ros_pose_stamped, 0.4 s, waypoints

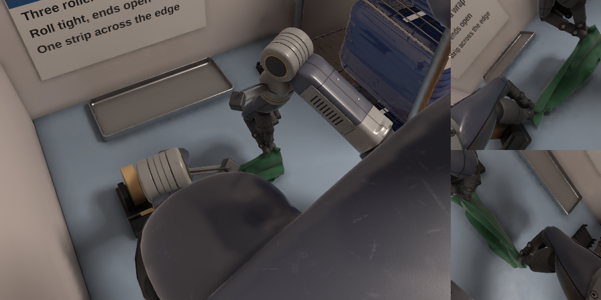R 433 -49 930, -43 -10 -90, 87 21 -44, 0, tips 14 50 122, 24 46 124, 4 51 127, -10 43 56, -22 42 51. L 436 143 903, 0 1 -100, -95 33 1, 0, tips 15 -37 126, 24 -48 125, 8 -49 127, -10 -43 56, -22 -42 51. Base. Camera -54 265 1643, 57 -25 -78, -44 -90 -3
right_pose: {position: {x: 0.4333, y: -0.0490, z: 0.9302}, orientation: {x: -0.602, y: -0.766, z: 0.176, w: 0.141}}
right_gripper: {position: 0.0000}
right_thumb: {thumb_x: 0.0143, thumb_y: 0.0502, thumb_z: 0.1225}
right_index: {index_x: 0.0243, index_y: 0.0455, index_z: 0.1241}
right_middle: {middle_x: 0.0036, middle_y: 0.0514, middle_z: 0.1267}
right_ring: {ring_x: -0.0101, ring_y: 0.0434, ring_z: 0.0556}
right_little: {little_x: -0.0220, little_y: 0.0418, little_z: 0.0507}
left_pose: {position: {x: 0.4357, y: 0.1426, z: 0.9033}, orientation: {x: -0.580, y: 0.814, z: 0.003, w: 0.000}}
left_gripper: {position: 0.0000}
left_thumb: {thumb_x: 0.0150, thumb_y: -0.0369, thumb_z: 0.1264}
left_index: {index_x: 0.0240, index_y: -0.0483, index_z: 0.1250}
left_middle: {middle_x: 0.0075, middle_y: -0.0492, middle_z: 0.1268}
left_ring: {ring_x: -0.0101, ring_y: -0.0429, ring_z: 0.0558}
left_little: {little_x: -0.0218, little_y: -0.0416, little_z: 0.0510}
base: {forward: 0.0000, left: 0.0000, turn_left: 0.000}

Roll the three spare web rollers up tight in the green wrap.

right_pose: {position: {x: 0.4330, y: -0.0491, z: 0.9275}, orientation: {x: -0.602, y: -0.766, z: 0.176, w: 0.141}}
right_thumb: {thumb_x: 0.0172, thumb_y: 0.0659, thumb_z: 0.1150}
right_index: {index_x: 0.0207, index_y: 0.0379, index_z: 0.1211}
right_middle: {middle_x: 0.0055, middle_y: 0.0400, middle_z: 0.1195}
right_ring: {ring_x: -0.0102, ring_y: 0.0436, ring_z: 0.0555}
right_little: {little_x: -0.0216, little_y: 0.0418, little_z: 0.0506}
left_pose: {position: {x: 0.4355, y: 0.1427, z: 0.9020}, orientation: {x: -0.580, y: 0.814, z: 0.003, w: 0.000}}
left_thumb: {thumb_x: 0.0179, thumb_y: -0.0677, thumb_z: 0.1144}
left_index: {index_x: 0.0207, index_y: -0.0395, index_z: 0.1214}
left_middle: {middle_x: 0.0045, middle_y: -0.0358, middle_z: 0.1193}
left_ring: {ring_x: -0.0102, ring_y: -0.0431, ring_z: 0.0554}
left_little: {little_x: -0.0214, little_y: -0.0416, little_z: 0.0510}
base: {forward: -0.0001, left: -0.0001, turn_left: 0.000}
